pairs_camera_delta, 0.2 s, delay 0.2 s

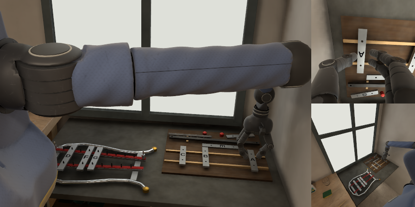R 396 204 1436, -6 91 41, -99 -10 9, 32, tips 0 -28 177, 15 26 178, -15 26 178. Base. Camera 827, 2 -91 -41

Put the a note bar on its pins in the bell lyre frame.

position x=+5 y=+20 z=+8 rotation rx=+0.2 ry=-0.6 rz=+2.3 grip=+2 thumb thumb_x=+0 thumb_y=-1 thumb_z=+0 index index_x=+0 index_y=+1 index_z=+0 middle middle_x=+0 middle_y=+1 middle_z=+0 | base forward=+0 left=+0 turn_left=+0.0
